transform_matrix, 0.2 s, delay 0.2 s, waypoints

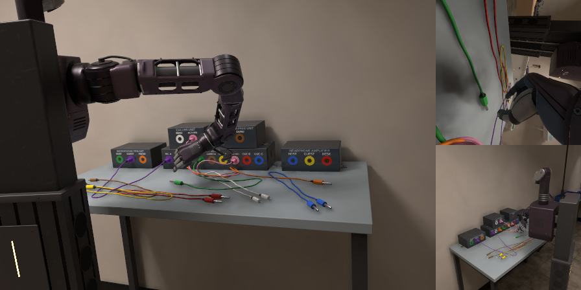R 328 -271 61, 45 64 -63, -82 58 0, 15, tips 12 20 104, 13 59 105, 5 36 62, -8 34 55, -18 32 50. Base. Camera -843 -547 363, 97 12 -19, 10 -99 -8
matrix: -0.358 -0.818 0.451 0.328 -0.514 0.576 0.636 -0.271 -0.779 -0.004 -0.627 0.061; gripper: 0.015; thumb: 0.012 0.020 0.104; index: 0.013 0.059 0.105; middle: 0.005 0.036 0.062; ring: -0.008 0.034 0.055; little: -0.018 0.032 0.050
base: 0.000 0.000 0.000

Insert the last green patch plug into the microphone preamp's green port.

matrix: -0.359 -0.816 0.452 0.330 -0.513 0.577 0.635 -0.269 -0.779 -0.004 -0.627 0.053; middle: 0.006 0.036 0.061; ring: -0.008 0.033 0.054; little: -0.018 0.033 0.049
base: 0.000 0.000 -0.001
